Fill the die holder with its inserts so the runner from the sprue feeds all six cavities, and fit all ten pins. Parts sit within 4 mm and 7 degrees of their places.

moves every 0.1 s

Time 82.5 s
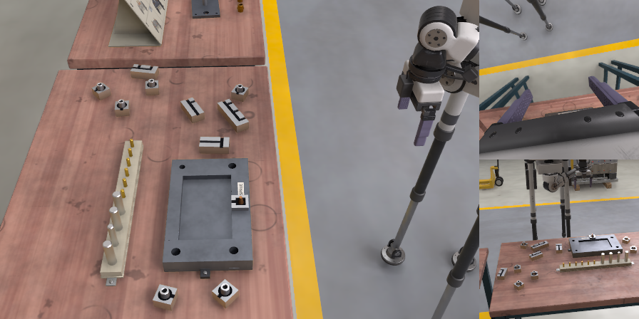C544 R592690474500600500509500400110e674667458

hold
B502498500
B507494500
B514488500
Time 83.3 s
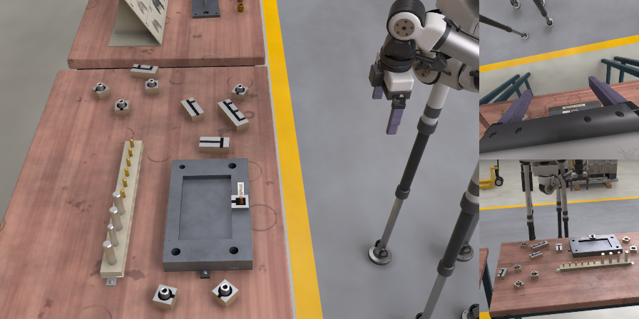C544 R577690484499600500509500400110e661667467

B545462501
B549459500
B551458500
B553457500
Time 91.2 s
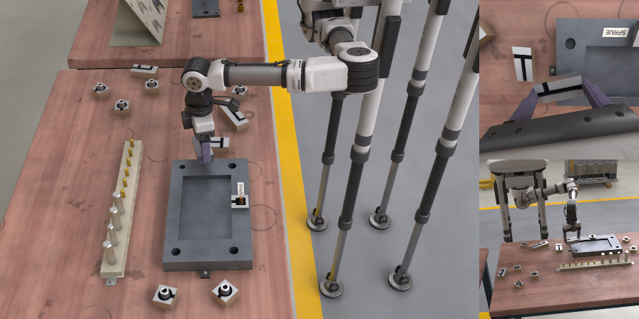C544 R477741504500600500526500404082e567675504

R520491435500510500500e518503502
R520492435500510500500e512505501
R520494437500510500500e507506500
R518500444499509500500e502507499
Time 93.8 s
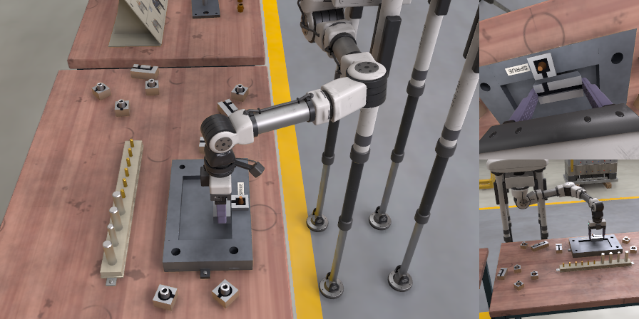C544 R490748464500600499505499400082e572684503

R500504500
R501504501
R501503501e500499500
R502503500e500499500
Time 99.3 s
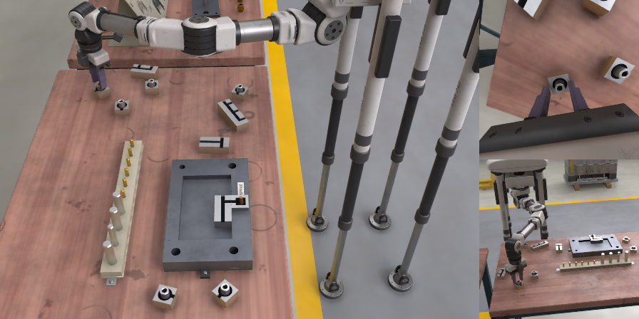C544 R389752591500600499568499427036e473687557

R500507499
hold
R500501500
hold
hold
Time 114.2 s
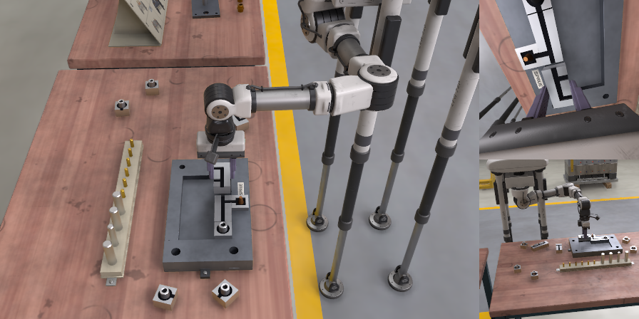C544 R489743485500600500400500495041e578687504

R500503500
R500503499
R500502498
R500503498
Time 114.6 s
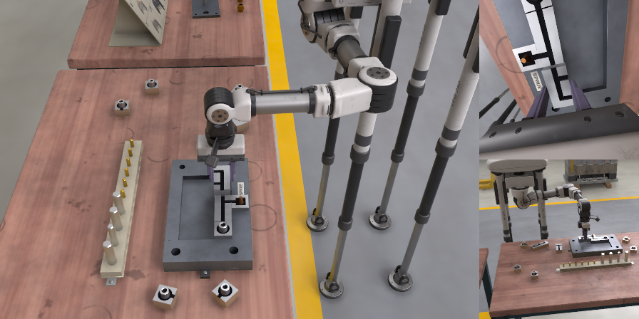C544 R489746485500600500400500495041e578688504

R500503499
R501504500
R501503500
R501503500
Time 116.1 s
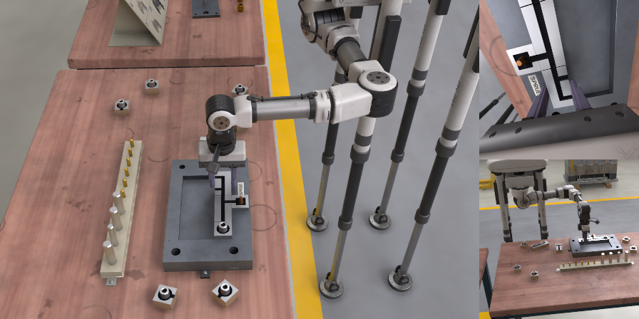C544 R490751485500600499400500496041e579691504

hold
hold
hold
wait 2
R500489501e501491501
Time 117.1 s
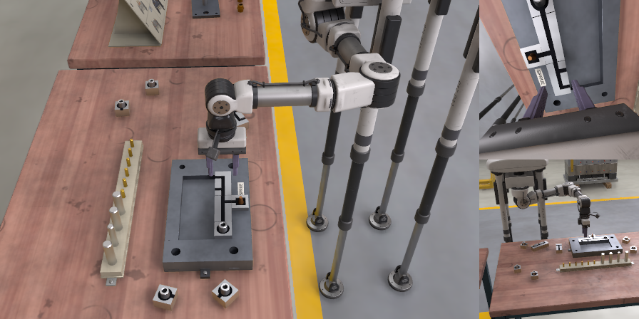C544 R490738485500600499400500495049e579684504

R500476500e500486502
R500488500e500494501
hold
hold
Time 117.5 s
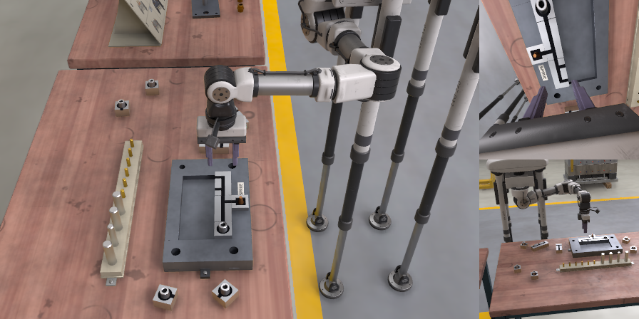C544 R490732485500600499400500495049e579681505

hold
hold
hold
hold
R500501500
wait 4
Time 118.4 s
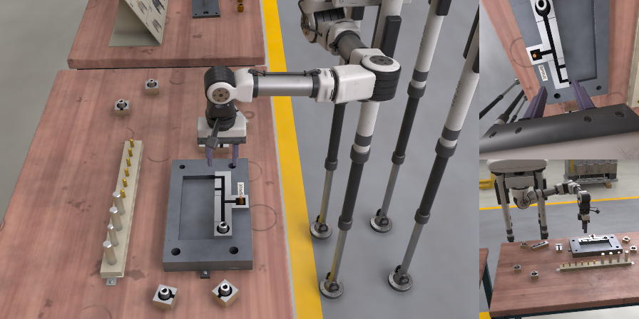C544 R490732485500600499400500495049e578681505

B500504500
B500510500
B499516500
B498521500
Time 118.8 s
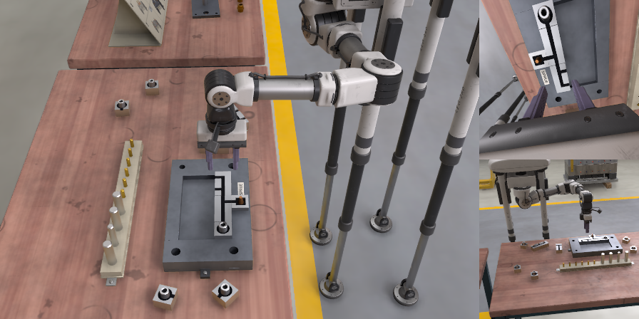C544 R491732480500600499400500495049e579681501

B498526500
B498531500
B498534500
B497537500
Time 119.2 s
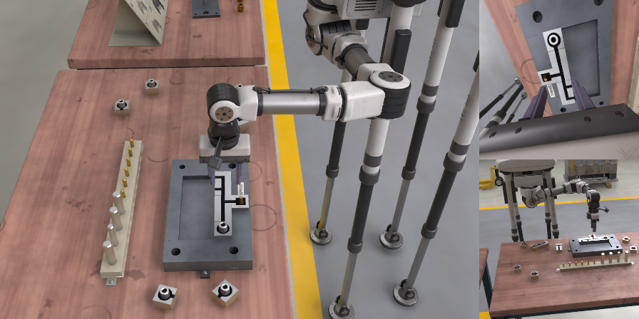C544 R493732468500600499400500495049e581681489

B497540500
B497543500
B497544500
B496545499
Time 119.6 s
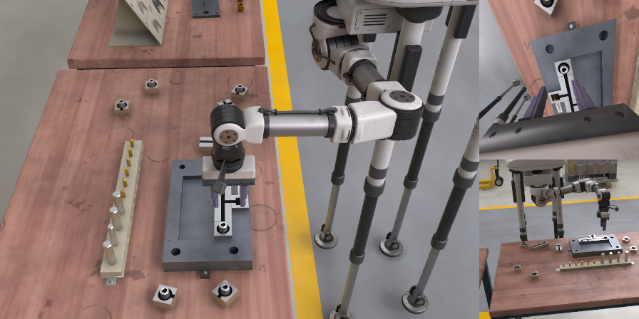C544 R496732450500600499400500495049e584681472

B496545499
B497544500
B497543500
R500500500 B497541500
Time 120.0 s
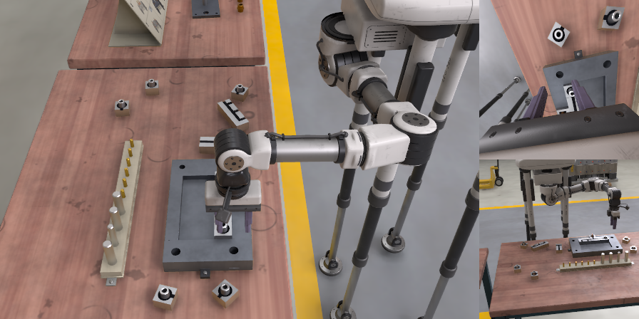C544 R499732432500600499400500495049e587681454

B497539500
B497535500
B498531500
B498527500
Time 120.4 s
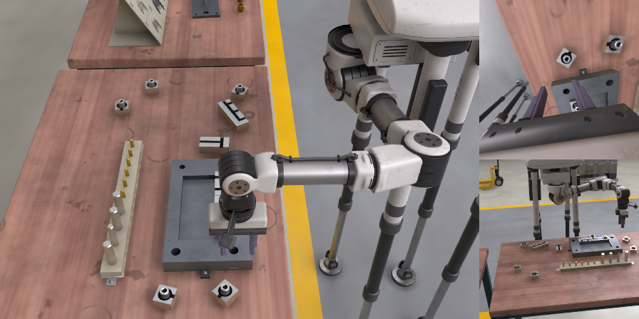C544 R501732420500600500400500495049e589681440

B498522500
B498517500
B499512500
B500507500
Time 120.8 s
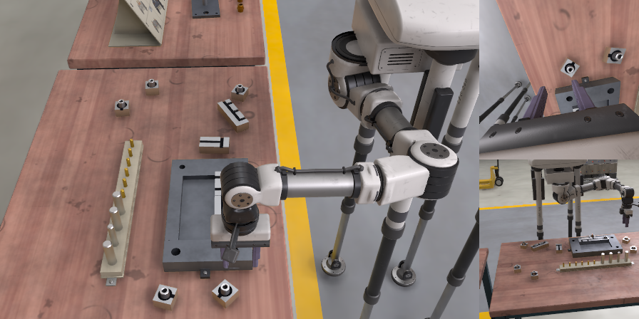C544 R502732412500600499400500495049e591681432

hold
hold
hold
hold
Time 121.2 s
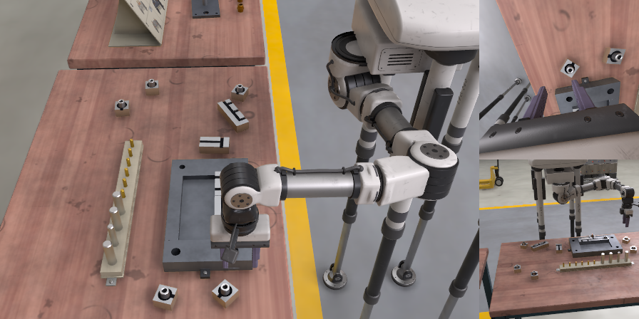C544 R502732412500600499400500495049e591681431

hold
R499494511500498500500
R497489524500496500500
R495490543500492500500e500490502
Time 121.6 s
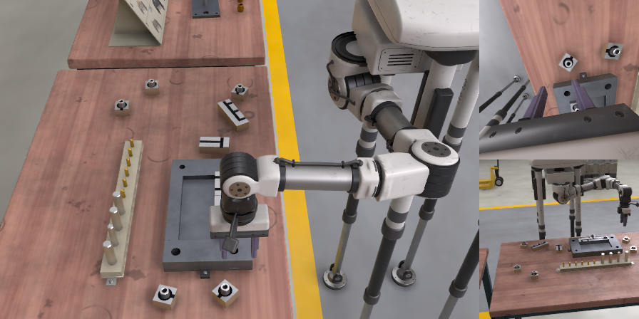C544 R501729418500600499400500491049e591680432

R494496558500489500486e499489502
R494502568500488500500e495490501
R494504570500488500500e490493499
R494506571501487500500e485493498
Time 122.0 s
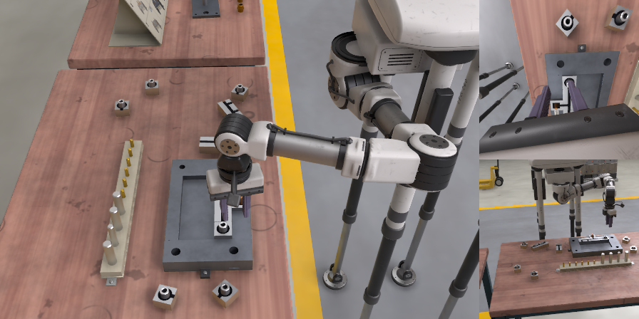C544 R498729445500600499403499475035e589676432

R495507571501487500500e478492498
R495508571501487500500e470489499
R496508572501487500500e464487500
R497508571501487500500e459487501
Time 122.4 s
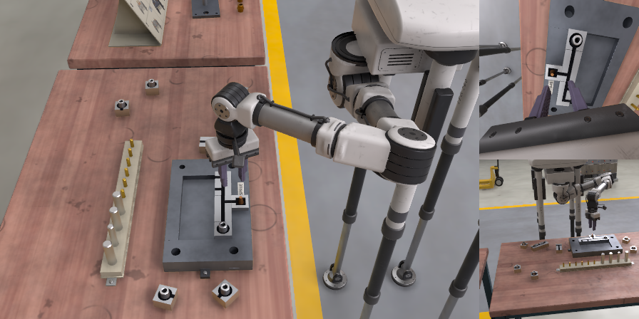C544 R496733475500600499410499457035e578671431

R497508571501487500500e453485503
R497508571501487500500e445484507
R498508571501487500500e436496509
R499507571500487500500e429504512
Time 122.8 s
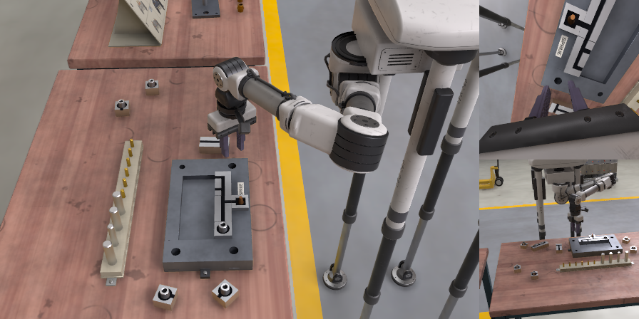C544 R495736504500600499419499441035e556666434

R499507571501487500500e426499523
R500508571501488500500e424504529
R500508571501487500500e424507537
R501507571501487500500
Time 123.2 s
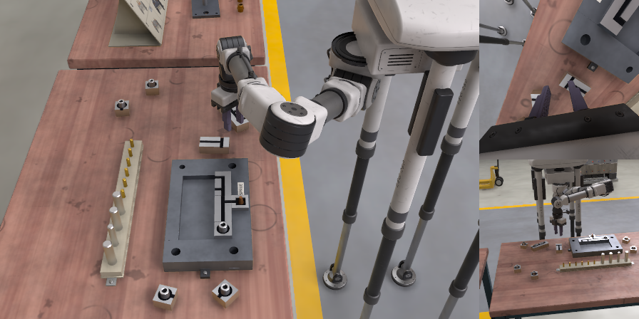C544 R495738529500600500429500429035e524668445

R501506571500487501500
R503506571500487501500e437505560
R503506571501487500500e443514564
R504506570501487500500e453509567
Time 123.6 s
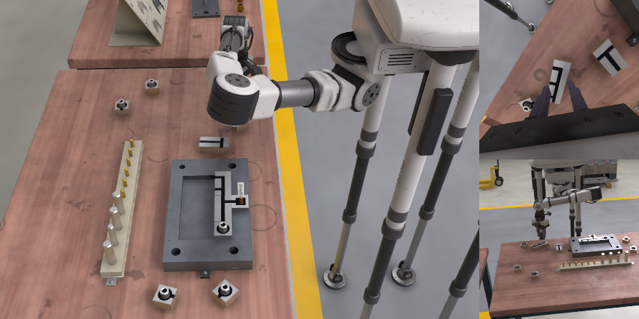C544 R496741562500600499445499416035e498669469

R504505569501487500500e464501570
R505507563501488500500e474499565
R504510553501490500500
R502512537501493501500
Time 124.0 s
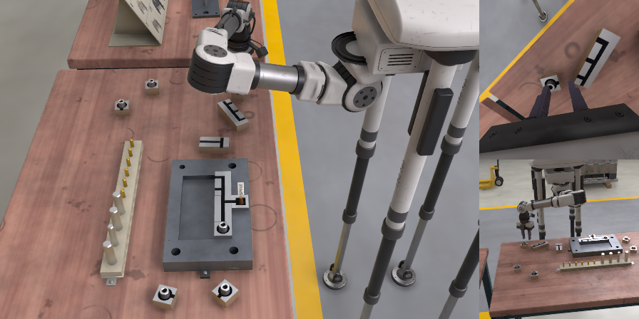C544 R498745587500600500459500409035e485669496

R501511523501496501500
R500507510
R500503503
hold
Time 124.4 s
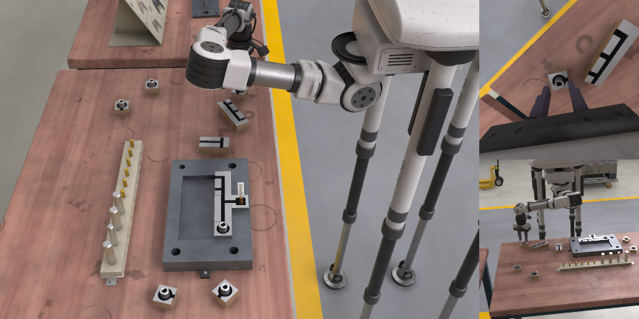C544 R498748591499600500461500408035e483671503

hold
R500506500500500499500
R500512500
R500514500
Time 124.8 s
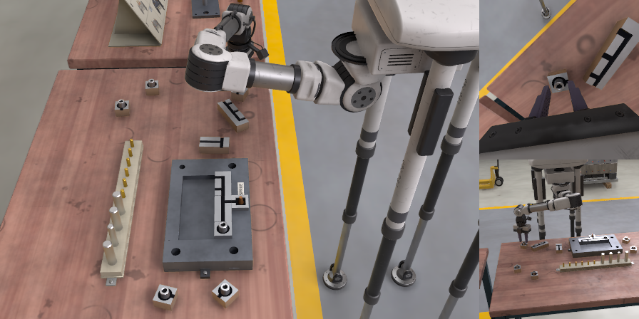C544 R498750591500600500461500408035e483673503

R500511500500500500465
R500507499
R499504499
R500501500
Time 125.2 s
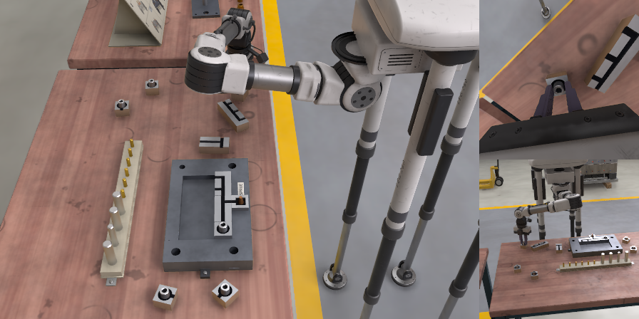C544 R498754590500600500461500408019e482675503

hold
R500500500
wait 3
R500488500
R500477496e505485494
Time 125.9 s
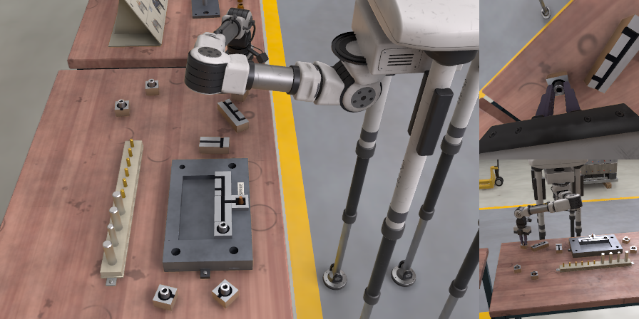C544 R498752590500600500461500408019e482674503

R497471478500505500500e510482474
R495473457500510500500e516486453
R492480442500513500500e522494437
R492488436500514500500e528499433
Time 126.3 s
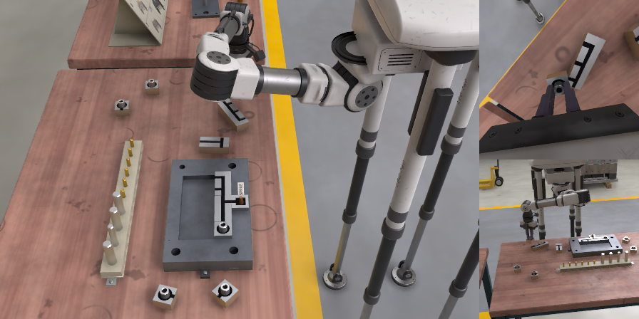C544 R496742576500600500451500413019e489669486

R492492434499515500500e534503432
R492493433499516500500e540506434
R491493433500516500500e547508437
R491492433500515500500e552509442
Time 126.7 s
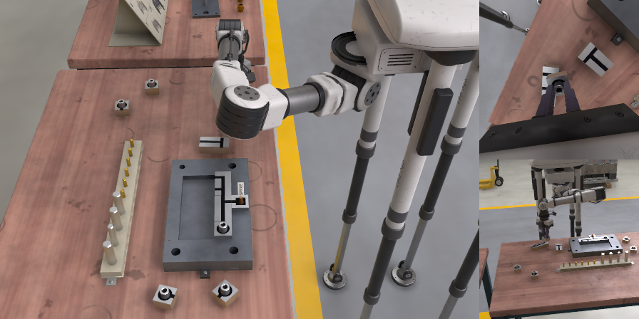C544 R493739548500600500433500426019e505671459

R491491434500515500500e556511447
R492491434499515500500e558511454
R491491434499515500500e558512461
R491492434500516500500e558513468
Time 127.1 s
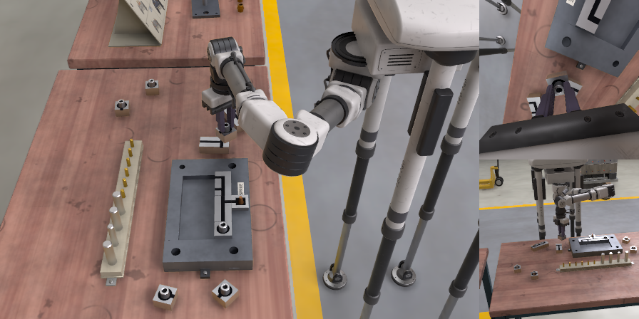C544 R489736521500600500419500442019e529676439

R490491433500516500500e557514473
R491491433500515500500e553512480
R490491434499515500500e547510485
R490492434499515500500e540510490
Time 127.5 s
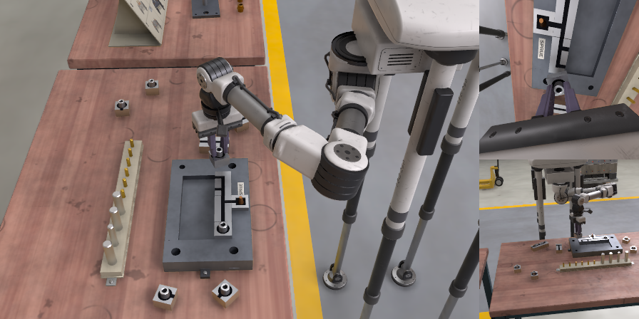C544 R486733493500600500408500461019e551681431

R490492433500515500500e536509493
R490492433500515500500e530509495
R490494433500516500500e523508497
R491498436500515501500e519508498
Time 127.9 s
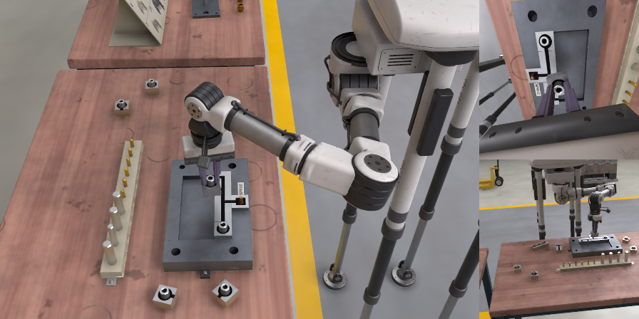C544 R483730466500600500402500482019e564685428

R492507446499512501500e514510498
R494515459499509500500e507510499
R496520478500505500500e504512499
R497519492500502500500e502511499
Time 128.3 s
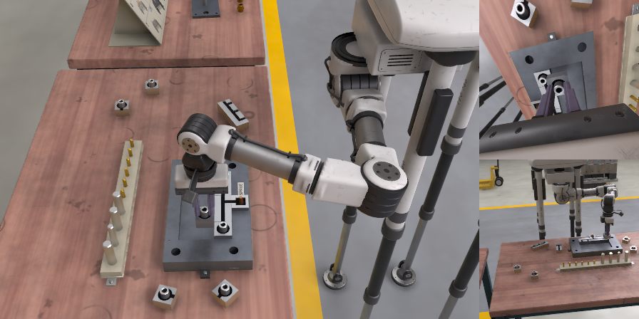C544 R481736448500600500400500495019e568690428

R499511500e499504500
hold
hold
hold
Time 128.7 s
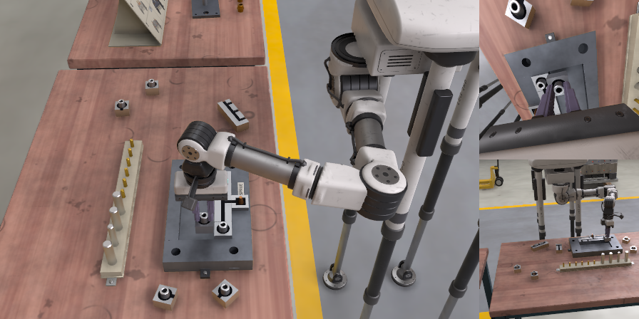C544 R481739448500600499400500496019e568691428

hold
hold
R500500500
R500502501
R500504501
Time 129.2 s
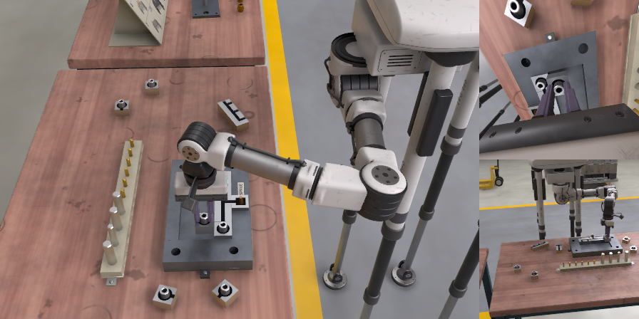C544 R481740448500600499400500496019e568692428

R500505501
R500505500
R500504500
R500504500
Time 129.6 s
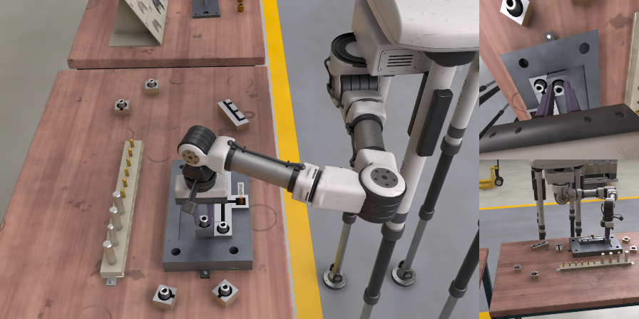C544 R481742448500600499400500496019e568693428

R500504500
R501504500
R501504500
R500505500
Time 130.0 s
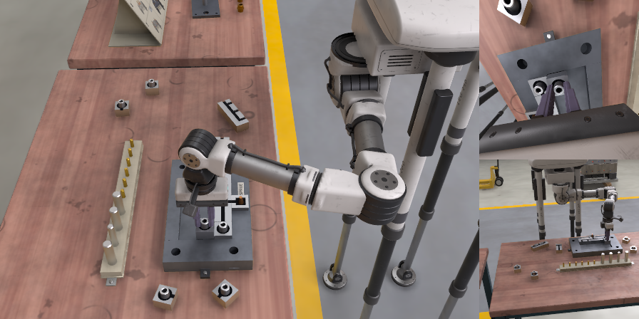C544 R481745448500600499400500496019e569694428

R500505499
R500505499
R501504499
R501504499
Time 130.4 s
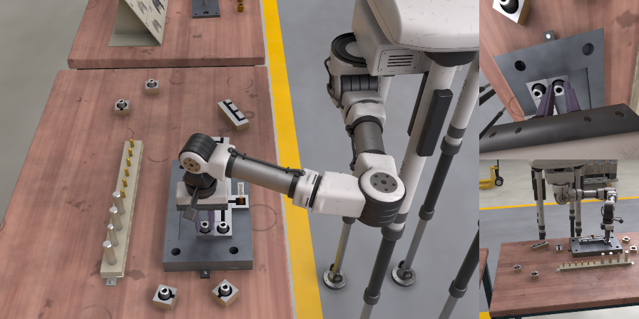C544 R481747448500600499400500496019e569696428

R501503499
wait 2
R500501499500500500510
R500500499500500500508
hold
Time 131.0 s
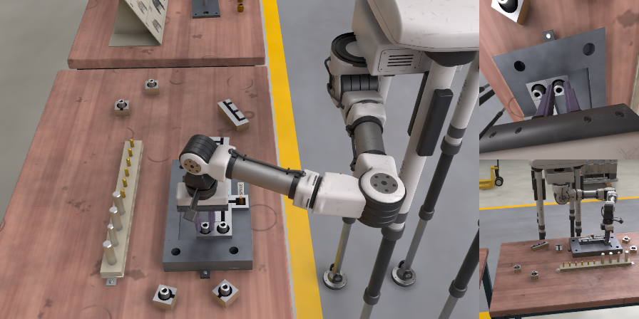C544 R481748448500600500400500496021e569697428

hold
hold
hold
hold
hold
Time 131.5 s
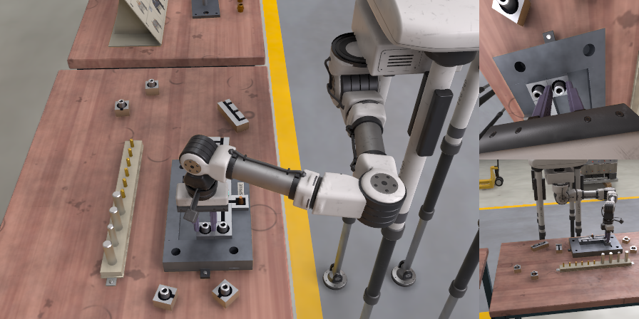C544 R481748448500600500400500496027e569697428

R500487500
R500476505500502500500e499485500
R501476525499514500500e493486500
R502485549500527500529e484492501
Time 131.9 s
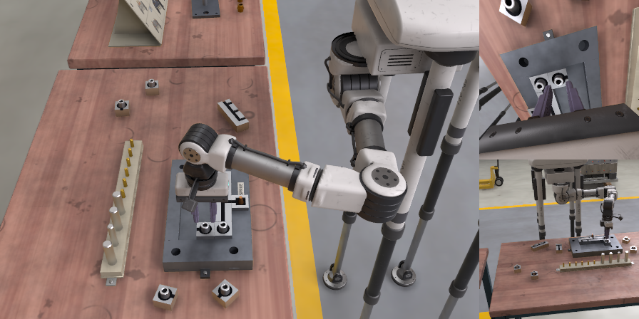C544 R481741452500600499400500503027e568692428

R501495563500536500500e475498502
R501503567500538500500e469503503
R501508568500539500500e463504505
R501510568501539499500e458505507
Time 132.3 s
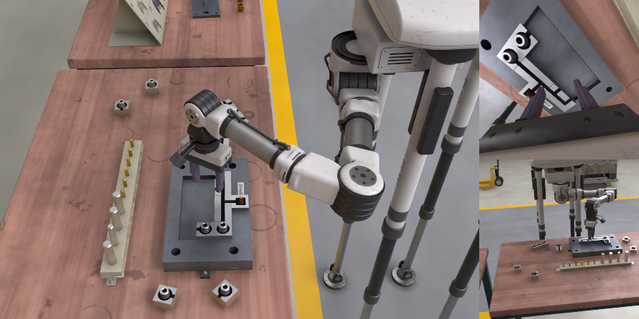C544 R481741479499600499415500553056e556693429

R501510568501539499500e454504510
R501509568501539500500e448504516
R501509568500539500500e445505519
R501509567500538500500e442503526
